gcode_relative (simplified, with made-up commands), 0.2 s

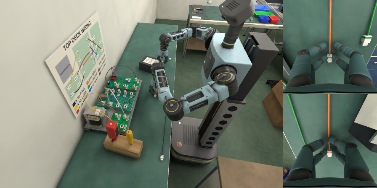R 398 -308 15, 0 0 -100, 100 -2 0, 0, tips 19 -7 130, 19 4 130, -19 11 130, -19 -13 131. L 409 65 15, 0 0 -100, -100 3 0, 16, tips 19 17 131, 19 -16 131, -19 -12 130, -19 12 130. Base. Camera 371 840 822, 13 -67 -73, -98 -18 0

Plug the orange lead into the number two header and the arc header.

T1 G91 G1 X0.0 Y0.0 Z0.0 A0.0 B0.0 C0.0 S14.4
T1 M100 (thumb) 0.0 -4.0 0.5
T1 M100 (index) 0.0 9.0 3.0
T2 G91 G1 X0.0 Y0.0 Z0.0 A0.0 B0.0 C0.0 S17.5
